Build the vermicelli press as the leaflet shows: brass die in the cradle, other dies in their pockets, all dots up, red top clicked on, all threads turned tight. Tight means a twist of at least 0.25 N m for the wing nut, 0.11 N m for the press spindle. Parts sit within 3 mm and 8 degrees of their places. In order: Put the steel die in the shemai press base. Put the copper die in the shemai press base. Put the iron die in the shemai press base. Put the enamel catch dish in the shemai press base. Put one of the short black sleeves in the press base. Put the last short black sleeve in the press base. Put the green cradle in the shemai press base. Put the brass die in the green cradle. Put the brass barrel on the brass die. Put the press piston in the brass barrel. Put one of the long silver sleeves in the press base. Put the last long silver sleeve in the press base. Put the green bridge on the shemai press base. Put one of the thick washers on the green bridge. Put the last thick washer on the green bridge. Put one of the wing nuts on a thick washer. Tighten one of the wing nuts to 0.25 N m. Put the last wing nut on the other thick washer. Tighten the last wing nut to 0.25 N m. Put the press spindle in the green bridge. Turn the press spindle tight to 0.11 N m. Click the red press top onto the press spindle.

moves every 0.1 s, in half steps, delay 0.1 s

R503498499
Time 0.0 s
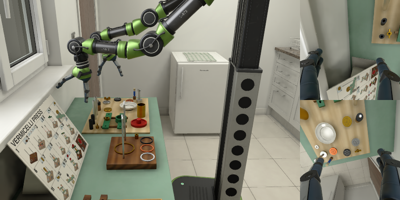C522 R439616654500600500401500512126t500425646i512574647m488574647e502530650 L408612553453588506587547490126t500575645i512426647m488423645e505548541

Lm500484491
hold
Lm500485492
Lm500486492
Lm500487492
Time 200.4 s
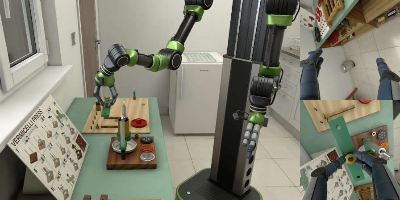C522 R453613526502600500598498482017t500482645i512516647m488517646e527575585 L592628455467570437533571562126t500575645i512426647m488426647e645596553

R586430425
R590444438
R576470456
R551496474
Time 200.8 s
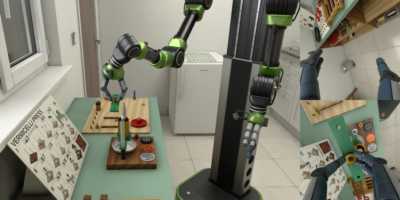C522 R466601512502600500598498482017t500482645i512516647m488517646e531571576 L592628455467570437533571562126t500575645i512426647m488426647e645596554

R527508488499502497500
R511506497
hold
hold
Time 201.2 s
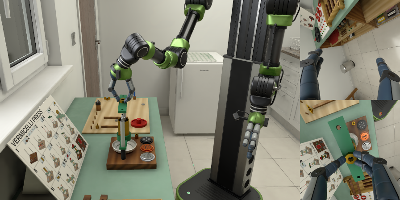C522 R473601508502600500598498481017t500482645i512516647m488517646e533571574 L593628455467570437533571562126t500575645i512426647m488426647e645596553

hold
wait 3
R502498505
hold
hold
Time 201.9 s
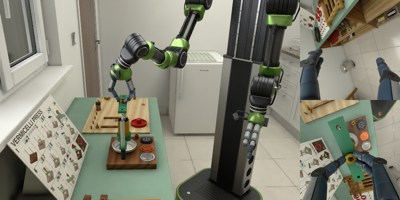C522 R473601508503600500598497481017t500482645i512516647m488517646e533571574 L592628455467570437533571562126t500575645i512426647m488426647e645596554

hold
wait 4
R501504503501502498500
R501510503502504497500
R501514503
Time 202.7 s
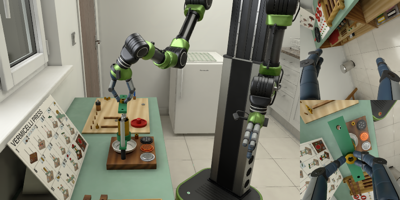C522 R473602508503600500598497481017t500482645i512516647m488517646e533571575 L592628455467570437533571562126t500575645i512426647m488426647e645596554

R501512503
R501512503501502498500
R501510503
hold
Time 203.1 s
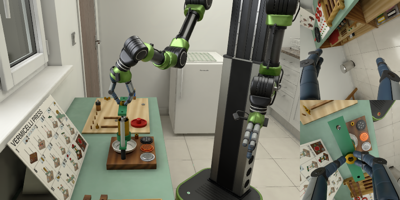C522 R473604508504600501598496479017t500482645i512516647m488517646e533571574 L592628455467570437533571562126t500575645i512426647m488426647e645596554

hold
R501498503
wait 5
R501506503
R501516503
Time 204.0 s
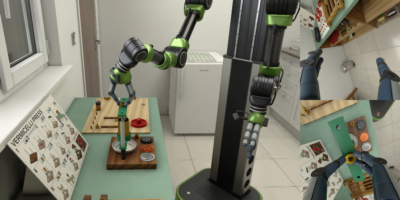C522 R473605508505600501598495478017t500482645i512516647m488517646e533571574 L592628455467570437533571562126t500575645i512426647m488426647e645596554

R501524503
R501524503
R501516503
hold
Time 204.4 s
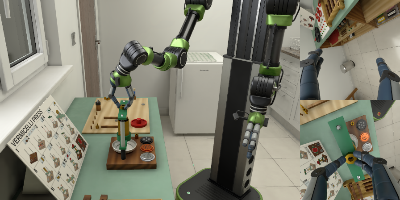C522 R473609508505600501598495478017t500482645i512516647m488517646e533571575 L592628455467570437533571562126t500575645i512426647m488426647e645596554

hold
hold
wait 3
R501498503501500498500
R501496503499500497500
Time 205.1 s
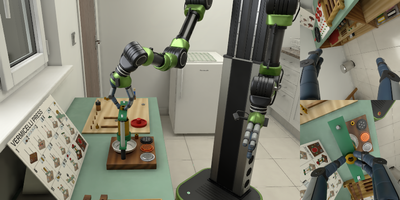C522 R473609508505600501598495478017t500483645i512516647m488517646e533571575 L593628455467570437533571562126t500575645i512426647m488426647e645596553

hold
R501498503
R501500503
R501502503500500500500t500513495i500486494
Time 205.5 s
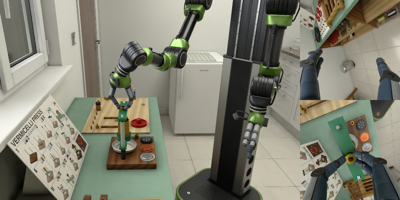C522 R473609508506600501597494479017t500483645i512516647m488517646e533571575 L592628455467570437533571562126t500575645i512426647m488426647e645596553

hold
R501500503
hold
hold
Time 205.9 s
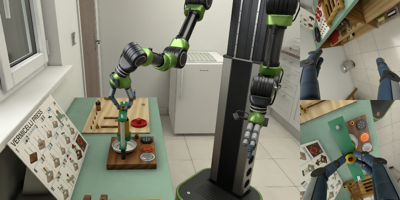C522 R473610508506600501597494479017t500482645i512516647m488517646e533571575 L593628455467570437533571562126t500575645i512426647m488426647e645596554

R501504503
R501510503
hold
hold
hold
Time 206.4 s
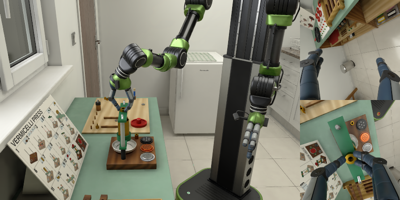C522 R473612508506600501597494478017t500482645i512516647m488517646e533571575 L592628455467570437533571562126t500575645i512426647m488426647e645596554

hold
Rt500507498i500493498m500494498
R501494503t500501500i500499500m500499500
R501484503t500499500i500501500m500501500
R501472503t500498500i500503500m500503500
R501464503t500497499i500504499m500504499
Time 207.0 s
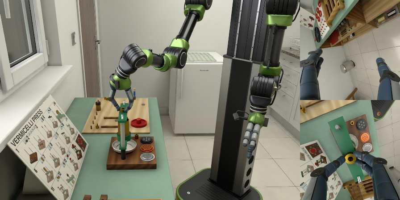C522 R473611508506600501597494478020t500481645i512517647m488518647e533571575 L592628455467570437533571562126t500575645i512426647m488426647e645596554

R502464504t500493500i500509500m500507500
R502474504
R501486503
hold
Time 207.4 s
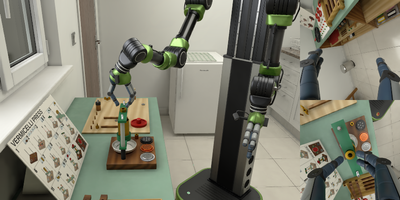C522 R473606508506600501598494479032t500475645i512524647m488524646e532570574 L593628455467570437533571562126t500575645i512426647m488426647e645596554

Rt500499500m500502500
Rt500499500
hold
Rt500497501i500503500m500503501
Rt500486504i500514503m500514504
Rt500469504i500531503m500530504
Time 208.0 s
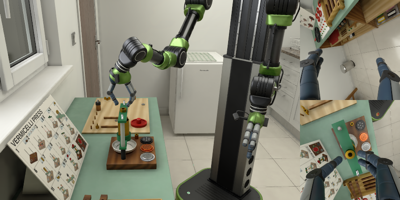C522 R473605508506600501597494479038t500472645i512527647m488527647e532570574 L592628455467570437533571562126t500575645i512426647m488426647e645596553

Rt500460500i500536500m500535500
Rt500469497i500533497m500533496
Rt500481496
hold
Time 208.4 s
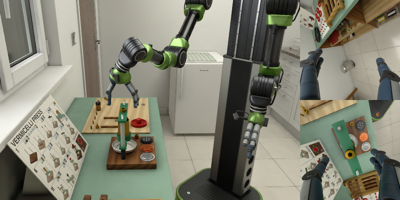C522 R473605508506600501597494479113t500433648i512564649m488563649e532570574 L592628455467570437533571562126t500575645i512426647m488426647e645596553

hold
hold
R495488513t500508500i500493500m500492500
R489478528t500511500i500489500m500488500
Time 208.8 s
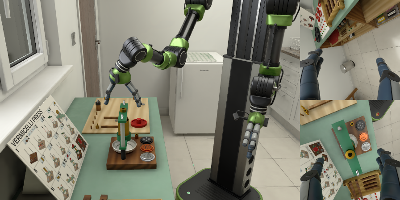C522 R473605508506600501597494479126t500426646i512573647m488573647e532570574 L592628455467570437533571562126t500575645i512426647m488426647e645596553

R475474557501500503500t500510499i500490499m500489500
R462478584501498503500t500510499i500491499m500489499
R450484605501498503500t500510499i500490499m500489499
R445490618501498503500t500512500i500489500m500489500
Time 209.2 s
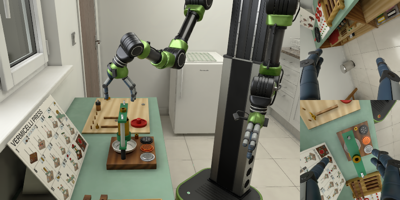C522 R468601518505600501598495479101t500440646i512559647m488557647e531573578 L593628455466570437533571562126t500575645i512426647m488426647e645596553

R443496622500498504500t500512500i500488500m500487498
R442500623t500512496i500488497m500487494
R443500624500498504500t500512492i500488493m500487489
R448502625t500514485i500487486m500487487
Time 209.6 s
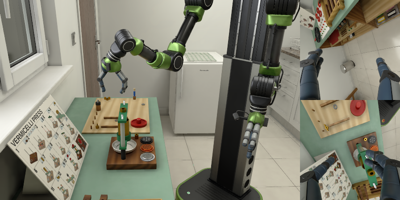C522 R458601538503600501598497480070t500455643i512544645m488540642e530579589 L592628455467570437533571562126t500575645i512426647m488426647e645596553

R453502627502498505500t500512488i500488487m500489490
R459502629t500511492i500490491m500491495
R472502631502500505500t500503497i500497496m500498498
R485502632500498504500t500503499i500497499m500497499
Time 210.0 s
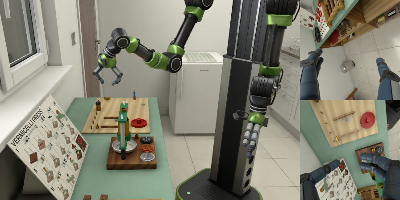C522 R450601560501600501598500481040t500471630i512529631m488527631e530584600 L592628455467570437533571562126t500575645i512426647m488426647e645596553

R505510629500498504500t500503499
R522522623500498504500t500509496i500494498m500494498
R532554601t500503499i500498500m500498500
R530586577502498505500t500507497i500494498m500494498
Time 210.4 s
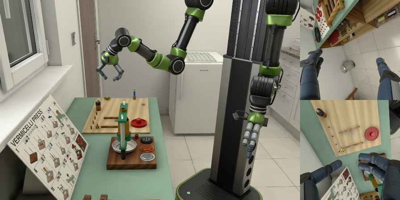C522 R451604581498600500598502482031t500476627i512525630m488524630e535589612 L592628455467570437533571562126t500575645i512426647m488426647e645596553

R523612550t500497502i500500501m500502501
R515624531i500501501
R509630517500498504500
R507632508
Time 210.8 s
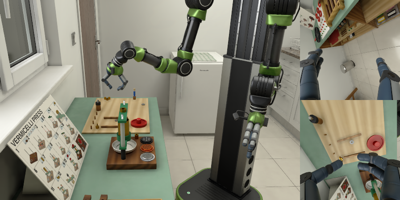C522 R454623589496600501598504483032t500475629i512524630m488524630e547594620 L592628455467570437533571562126t500575645i512426647m488426647e645596553

R504634505
R503632502
R502626501
R502616501
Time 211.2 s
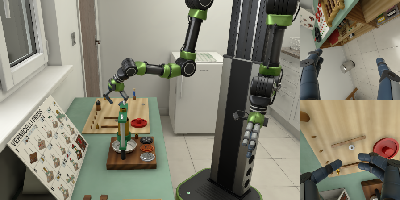C522 R455645590495600501598505483034t500474629i512525630m488525630e553595623 L592628455467570437533571562126t500575645i512426647m488426647e645596553

R502592501
R503564502
R502534501
R502514501
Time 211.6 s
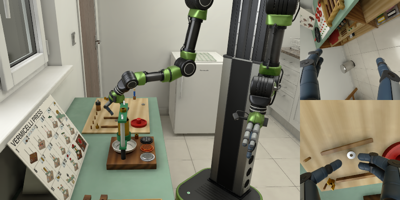C522 R455661590495600501598505483034t500474629i512525630m488525630e553595623 L592628455467570437533571562126t500575645i512426647m488426647e645596553

hold
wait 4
R501498498
hold
hold
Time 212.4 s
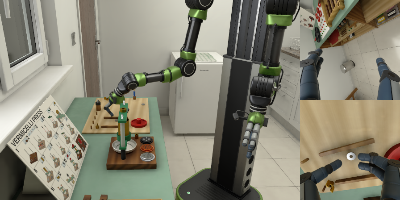C522 R455662590495600501598505483034t500474629i512525630m488525630e553595623 L592628455467570437533571562126t500575645i512426647m488426647e645596553

hold
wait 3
R502512501
R502524501
R502532501
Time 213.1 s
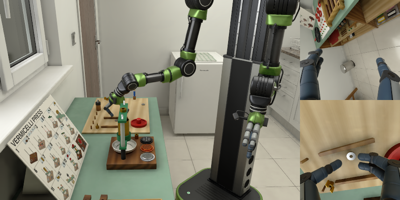C522 R455663590495600501598505483034t500474629i512525630m488525630e553595622 L592628455467570437533571562126t500575645i512426647m488426647e645596553

R502530501
R502520501
hold
hold
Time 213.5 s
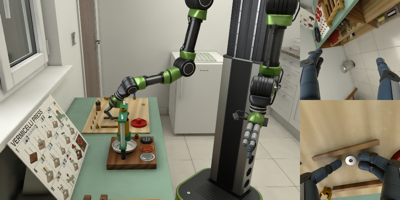C522 R455668590495600501598505483034t500474629i512525630m488525630e552595622 L592628455467570437533571562126t500575645i512426647m488426647e645596553

hold
R501500503t500505500i500495500m500495500
R501502503
Rt500505500i500495500
Rt500505500i500495500m500495500
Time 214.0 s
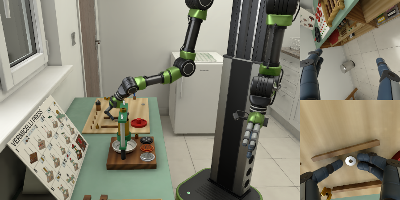C522 R455668590495600501598505483027t500477629i512522630m488522630e552595622 L592628455467570437533571562126t500575645i512426647m488426647e645596553

Rt500505500
Rt500505501i500496501m500496501
Rt500504501i500496501m500496501
Rt500505500i500495500m500496500
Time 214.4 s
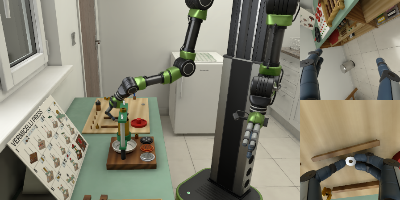C522 R455668590495600501598505483017t500483629i512517630m488517630e552595622 L592628455467570437533571562126t500575645i512426647m488426647e645596553

Rt500499500i500501500m500498500
Rt500503498i500498499m500498499
Ri500497498m500498498
R502502501t500504498
hold
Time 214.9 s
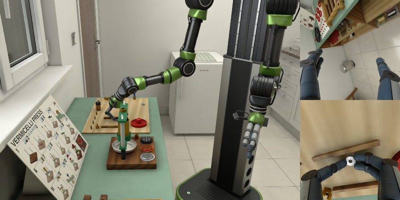C522 R455668590495600501598505483014t500485629i512516631m488515630e552595622 L592628455467570437533571562126t500575645i512426647m488426647e645596553

Rm500497499
hold
hold
Rt500503499i500496499
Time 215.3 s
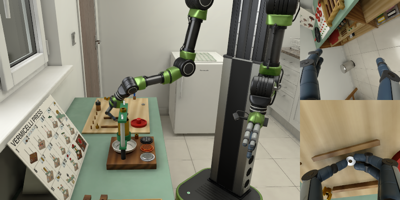C522 R455668590494600501598506483012t500487628i512516631m488515630e552595622 L592628455467570437533571562126t500575645i512426647m488426647e645596553

Ri500496498m500496498
Rt500504498i500495498
hold
Rt500505498m500495498
Rt500506497i500494497m500494497
hold
R502496501
R502488501
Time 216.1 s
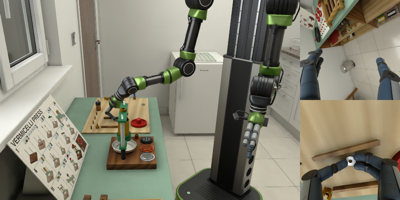C522 R455668590494600501598506483012t500487628i512516631m488515630e552595622 L592628455467570437533571562126t500575645i512426647m488426647e645596553

R502474501
R503460499500502500500
R501434494
R501412487500500500500
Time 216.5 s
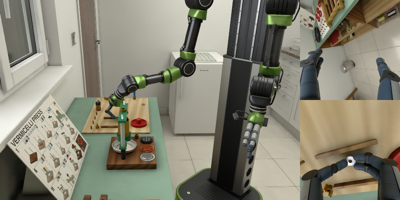C522 R455664590495600501598505483012t500487628i512516631m488515630e553595622 L592628455467570437533571562126t500575645i512426647m488426647e645596553

R497392469500494500500
R497386452500488500500
R494390430500484500500
R493400415501482498500
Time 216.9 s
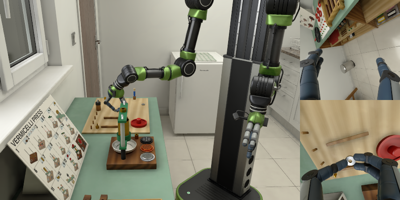C522 R454648585494600501599506486012t500487628i512515631m488515630e552595621 L592628455467570437533571562126t500575645i512426647m488426647e645596553

R491414398501480498500
R490426388500480500500
R490440379498480499500
R489448377498480499500
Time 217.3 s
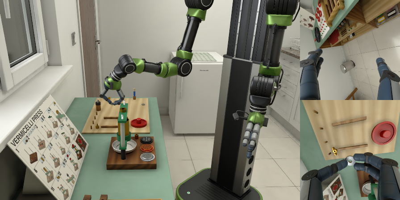C522 R452633569494600501600506497012t500487628i512515631m488515630e545593614 L592628455467570437533571562126t500575645i512426647m488426647e645596553

R489454374498480499500
R489456374500480500500
R490456372500480500500
R491456373499480502500
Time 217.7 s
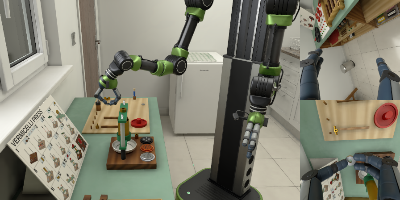C522 R450625548495600500600505508012t500487628i512515631m488515630e536587603 L592628455467570437533571562126t500575645i512426647m488426647e645596553

R494456373497480501500
R500456374497482501500
R511454375498482499500
R523454378500480500500
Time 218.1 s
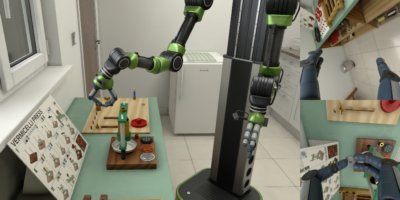C522 R449618526495600499598505520012t500487628i512515631m488515630e529579590 L592628455467570437533571562126t500575645i512426647m488426647e645596553

R539454382499480502500
R557456387499480502500
R578460399497480501500
R591464412498480499500
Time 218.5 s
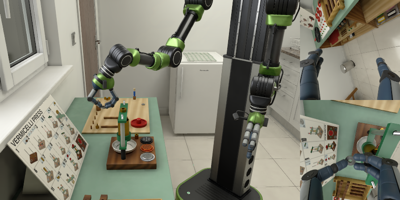C522 R454610505495600499595505531012t500487628i512515631m488515630e527570578 L592628455467570437533571562126t500575645i512426647m488426647e645596554

R598472424498482499500
R595484434500484500500
R573500452500488500500
R547512469
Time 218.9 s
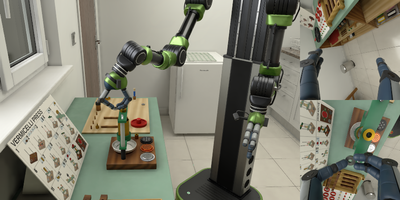C522 R469606490495600498591506541012t500487628i512515631m488515630e532568571 L593628455467570437533571562126t500575645i512426647m488426647e645596554

R524514486
hold
hold
hold
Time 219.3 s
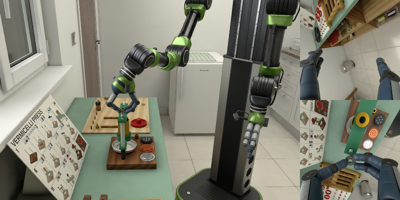C522 R475608486495600498590506544012t500487628i512515631m488515630e535568570 L593628455467570437533571562126t500575645i512426647m488426647e645596553

hold
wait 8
R499500511499500502500
R496504516
R494508522498500503500
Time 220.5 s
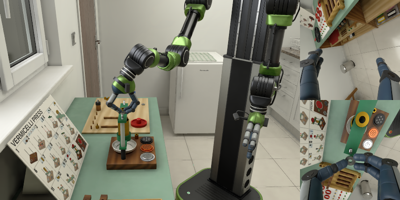C522 R475608486495600498590506544012t500487628i512515631m488515630e535568570 L593628455467570437533571562126t500575645i512426647m488426647e645596554

R494508519
R497510514
R498510508
R500514504
